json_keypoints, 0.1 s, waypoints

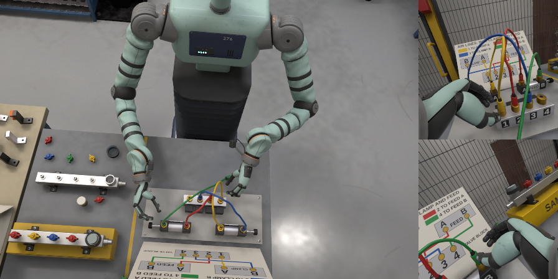R 616 -172 953, 62 74 -25, 76 -65 -5, 22, tips 12 22 104, 17 57 105, 3 56 105. L 509 82 959, 25 -53 -81, -97 -20 -16, 21, tips 12 -22 105, 18 -56 105, 3 -57 105. Base. Camera 859 -43 2120, -42 4 -91, -5 100 6
{"right": {"points": [542.0, -261.0, 982.5, 600.4, -158.1, 953.5, 632.4, -185.4, 951.5], "thumb": [12.1, 21.8, 104.1], "index": [17.5, 56.6, 105.0], "middle": [3.5, 56.4, 105.0]}, "left": {"points": [479.2, 146.5, 1055.6, 488.8, 78.3, 955.2, 528.8, 86.5, 962.0], "thumb": [12.5, -22.4, 104.5], "index": [17.8, -56.2, 105.1], "middle": [3.2, -56.7, 105.4]}, "base": [0.0, 0.0, 0.000]}

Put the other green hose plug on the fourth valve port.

{"right": {"points": [536.2, -267.4, 983.8, 595.1, -164.5, 955.9, 626.8, -191.6, 953.9], "thumb": [12.2, 21.4, 104.0], "index": [17.5, 57.2, 105.0], "middle": [3.5, 56.2, 105.1]}, "left": {"points": [479.6, 147.2, 1055.1, 489.2, 78.8, 954.8, 529.7, 87.1, 961.7], "thumb": [12.3, -21.6, 104.4], "index": [17.8, -56.2, 105.0], "middle": [3.2, -57.3, 105.3]}, "base": [-0.3, -0.1, 0.000]}
